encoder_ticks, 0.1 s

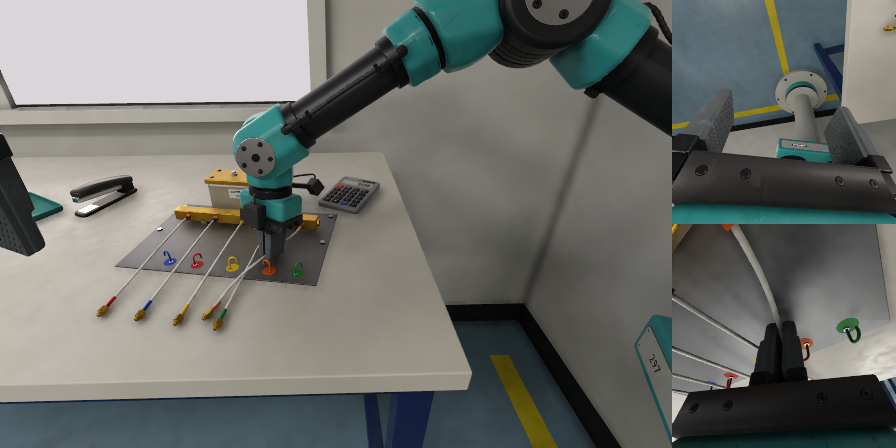R joints -14 58 71 -15 54 124, 762 -92 886, 2 13 -99, -98 19 1, 3. L joints -7 33 72 -20 78 12, 684 310 1146, 0 0 -100, 0 -100 0, 94. Camera 460 339 1243, 33 -79 -51, -92 -38 -1
1893,2708,2853,1873,2666,3458,3,1966,2419,2870,1817,2941,2182,94

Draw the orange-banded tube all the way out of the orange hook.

1894,2708,2853,1875,2664,3455,0,1966,2419,2870,1817,2941,2182,94
